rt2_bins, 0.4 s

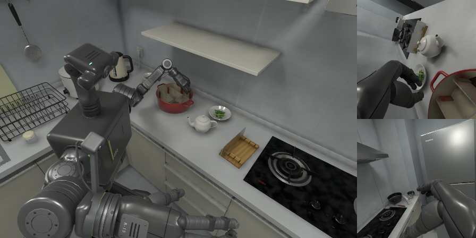R 409 -325 575, 67 54 -50, 74 -55 39, 96, tips 15 -12 123, 21 106 124, 4 106 125, -13 107 122, -28 104 102. L 264 647 167, 39 28 -87, -70 71 -9, 10, tips 15 -34 125, 21 -59 126, 4 -60 125, -9 -38 58, -21 -38 54. Base. Camera 385 -479 907, -11 74 -66, 98 17 3

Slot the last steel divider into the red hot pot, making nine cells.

0 128 128 128 128 128 128 0 128 128 128 128 128 128 128 128 128 128 128 128 128 128 128 186 78 135 127 127 134 228 128 128 128 128 128 128 128 128 128 128 128 128 128 128 128 128 128 128
